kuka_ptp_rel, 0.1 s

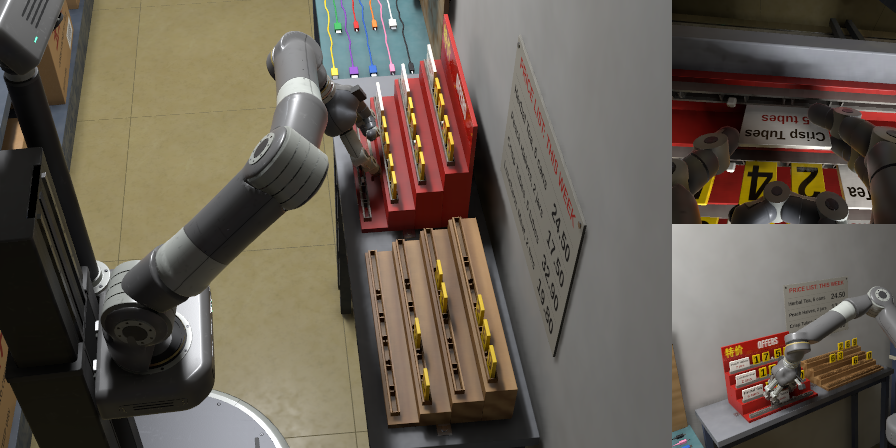R joints 9 42 82 108 -101 87 -17, 506 383 66, 50 1 -87, 1 100 1, 88, tips 0 -56 176, 30 31 178, 0 55 178, -30 -25 119. Torso joints 551. Camera 291 -1091 1448, 7 68 -73, 99 -12 -2

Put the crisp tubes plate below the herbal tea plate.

GRIP(71.4)
SET_thumb({thumb_x 0.0, thumb_y 1.5, thumb_z 0.0})
